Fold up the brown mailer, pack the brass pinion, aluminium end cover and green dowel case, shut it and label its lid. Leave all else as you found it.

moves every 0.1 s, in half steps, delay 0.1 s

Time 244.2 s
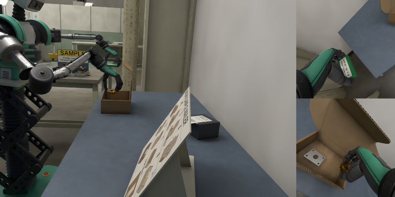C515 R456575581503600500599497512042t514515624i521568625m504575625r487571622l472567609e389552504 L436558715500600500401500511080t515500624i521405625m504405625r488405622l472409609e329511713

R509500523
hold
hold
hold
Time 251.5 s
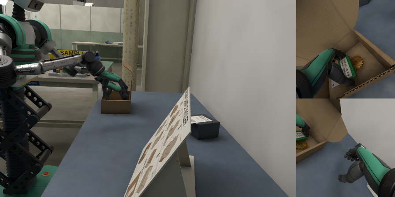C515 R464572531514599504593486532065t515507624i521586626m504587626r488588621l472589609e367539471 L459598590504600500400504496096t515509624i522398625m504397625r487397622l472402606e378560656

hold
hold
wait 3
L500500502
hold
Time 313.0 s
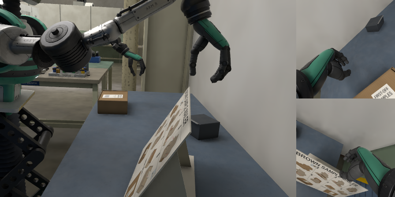C515 R538523409479598503596521484040t515519624i521574625m504574625r488575621l473577609e450509399 L488553596516599498402516512021t515471625i521435626m504435626r487435621l472433610e374524611

hold
hold
R488538498
R476572497
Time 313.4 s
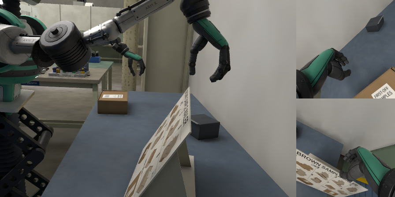C515 R537525409479598503596521484040t515519624i521574625m504574625r488575621l473577609e450510398 L488553596516599498402517512021t515471625i521435626m504435626r487435621l472433610e374524611

R468582497
R469562502
R473550505
R474546505
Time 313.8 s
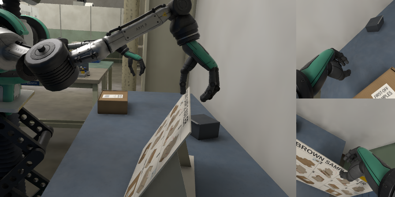C515 R532538409479598503596521484040t515519624i521574625m504574625r488575621l473577609e445519391 L488553596516599498402517512021t515471625i521435626m504435626r487435621l472433610e374524611

R483530505
hold
hold
Rt500503500i500498500m500498500r500497500l500497500
Rt500505500i500496500m500496500r500495500l500495500
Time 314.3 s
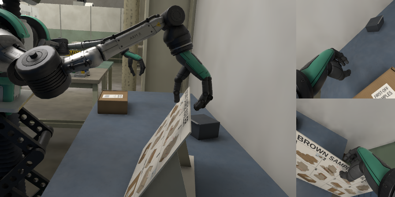C515 R529543410479598503596521484040t515519624i521574625m504574625r488575621l473577609e441523387 L488553596516599498402517512021t515471625i521435626m504435626r487435621l472433610e374524611

Rt500505500m500496500l500495500
Rt500504500i500496500m500496500r500495500l500495500
Rt500504500i500496500m500496500r500495500l500495500
Ri500496500m500496500r500495500l500495500
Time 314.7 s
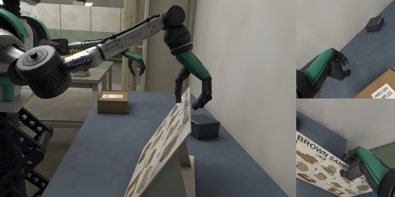C515 R529543410479598503596521484031t515524624i521570625m504570625r488570621l473571609e441523387 L488553596516599498402517512021t515471625i521435626m504435626r487435621l472433610e374524611

Rt500504500i500496500m500496500r500495500l500495500
Rt500504500i500496500m500496500r500495500l500495500
Rt500504500i500496500m500496500r500495500l500495500
Rt500504500i500496500m500496500r500495500l500495500
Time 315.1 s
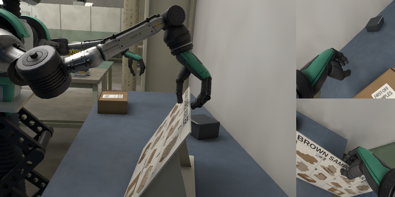C515 R529543410479598503596521484022t515529624i521565625m504565625r488563621l473565609e441523387 L488553596516599498402517512021t515471625i521435626m504435626r487435621l472433610e374524611

Rt500504500i500496500m500496500r500495500l500495500
Rt500504500i500496500m500495500r500495500l500495500
Rt500504500i500496500m500495500r500495500l500495500
Rt500504500i500496500m500495500r500500499l500495500
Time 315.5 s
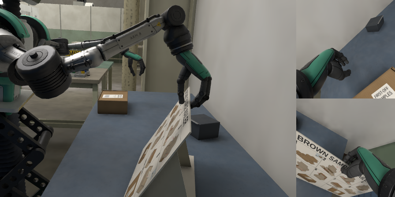C515 R529543410479598503596521484011t515534624i521560625m504559625r488557622l473558609e441523387 L488553596516599498402517512021t515471625i521435626m504435626r487435621l472433610e374524611

Rt500504500i500496500m500495500r500501500l500496500
Rt500504500i500496500m500495500
Rt500504500i500495500m500495500
Ri500495500m501500500
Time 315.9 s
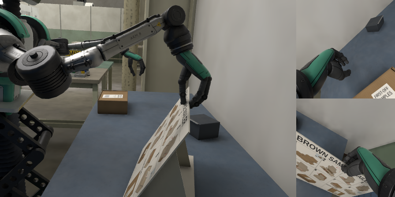C515 R529543410479598503596521484002t515538625i521555625m504554626r488557622l473553609e441523387 L488553596516599498402517512021t515471625i521435626m504435626r487435621l472433610e374524611

Rt500502499i500499500m501498499r500499500l500498500
Rt500507497i500498498m500497498l500497500
Rt500508497m500496498
Ri500497499r500499499l500499500
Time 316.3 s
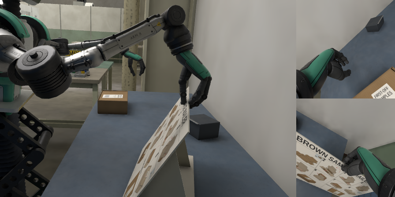C515 R529543410479598503596521484001t515538624i521554626m504554626r488557622l472552609e441523387 L488553596516599498402517512021t515471625i521435626m504435626r487435621l472433610e374524611

hold
R500498500500500498500m500497499l501498499
hold
hold
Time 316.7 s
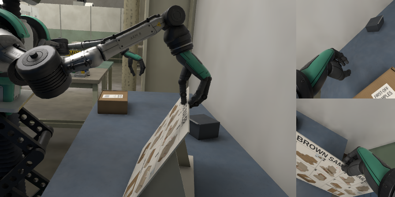C515 R529543410479598503596521484000t515539624i521554625m504553626r488556621l472552610e441523387 L488553596516599498402517512021t515471625i521435626m504435626r487435621l472433610e374524611

R498500530500500500500
R498500561500498500500
R497500583
R497498583498498500500
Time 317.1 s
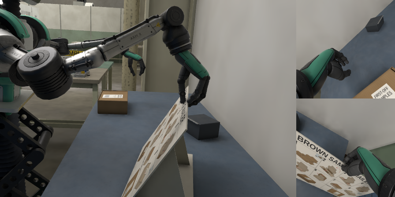C515 R529543415479598504597521485000t515539624i521554625m504553626r488556621l472551609e442524389 L488553596516599498402517512021t515471625i521435626m504435626r487435621l472433610e374524611

R496498581498498500500
R496498581500498500500e520500531
R496498581500498500500e520498533
R496500581500498500500
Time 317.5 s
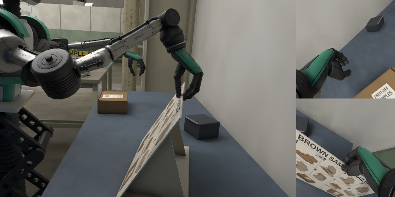C515 R528543431479598503597521486000t515539624i521554625m504553626r488556621l473551609e446525395 L488553596516599498402516512021t515471625i521435626m504435626r487435621l472433610e374524611

R496500581500498500500
R496498581500498500500t502508498l501500500
R496498581500496500500
R497498575
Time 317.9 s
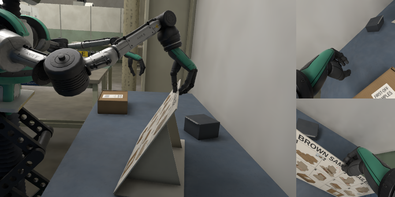C515 R527543447479598503597521488000t515539624i521554626m504553626r488556621l473551609e450525403 L488553596516599498402517512021t515471625i521435626m504435626r487435621l472433610e374524611

R498500549
hold
hold
hold
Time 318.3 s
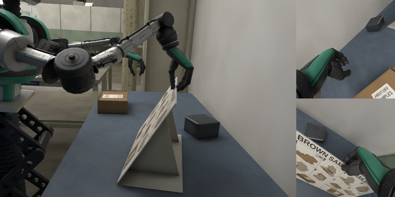C515 R526543458479598502597521489000t516539624i521554626m504554626r488556621l473552609e453525409 L488553596516599498402517512021t515471625i521435626m504435626r487435621l472433610e374524611

hold
Rt501507498i499496498l499500500
R500500498
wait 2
R500500498500494500500
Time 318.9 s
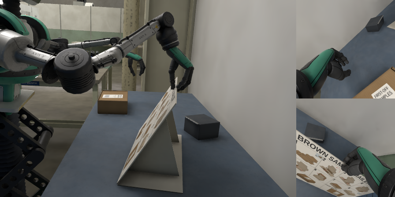C515 R526543457479598502597521490000t516539624i520554625m504553626r488556621l473552609e453525409 L488553596516599498402517512021t515471625i521435626m504435626r487435621l472433610e374524611

R503500496500488500500
R503500496500484500500
R503500496500484500500
R500500498500482500500
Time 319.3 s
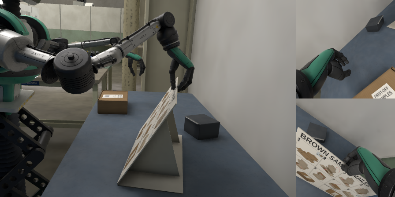C515 R527543457479598500598521497000t516539624i520554625m504553626r488556621l473552609e453525408 L488553596516599498402517512021t515471625i521435626m504435626r487435621l472433610e374524611

R501500496500484500500t500505498i500497499
R500500498500490500500t500502500i500499500m500499500
Rt500499500i500500499m500501500r500501500
Rt500499500i500501500m500502500r500502500l500502500
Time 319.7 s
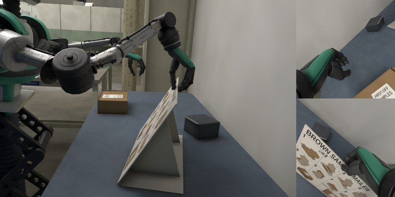C515 R527543457479598499598521506000t516539624i521555625m504553626r488556621l473552609e452525408 L488553596516599498402517512021t515471625i521435626m504435626r487435621l472433610e374524611

R500500500t500498500i500502500m500503500r500503500l500503500
Rt500497500i500502500m500503500r500503500l500504500
Rt499494500i500505500m500507500r500506500l500506500
Rt499491500i500509500m500510500r500509500l500510500
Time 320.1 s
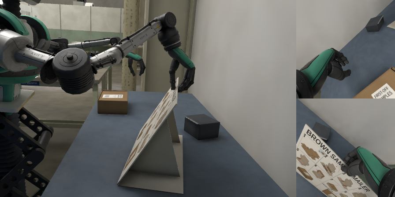C515 R527543457479598498598521506006t516536625i521557625m504556626r488559621l473555609e452525408 L488553596516599498402517512021t515471625i521435626m504435626r487435621l472433610e374524611

Rt499493500i500507500r500506501l500508500
Rl500508500
Rl500505500
hold
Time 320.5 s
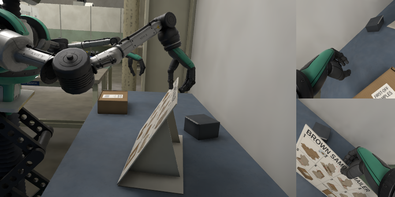C515 R527543457479598499598521506022t515529625i521565625m504565626r487566622l473565609e452525408 L488553596516599498402517512021t515471625i521435626m504435626r487435621l472433610e374524611

hold
hold
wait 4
R518460504t500495500i500505500m500505500r500505500l500505500
R531426506t500490500i500511500m500510500r500510500l500511500
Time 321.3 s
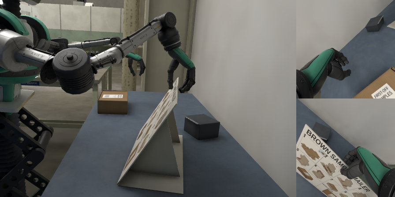C515 R527543457479598498598521506022t515528625i521565625m504565626r488566622l473567609e452525408 L488553596516599498402517512021t515471625i521435626m504435626r487435621l472433610e374524611

R507418507501502496500t500485500i500515500m500515500r500512500l500513500
R463444503501502494500t500485500i500515500m500514500r500513500l500512500e494486478
R421464496500502490500r500510500
R399472494500500490500l500505500
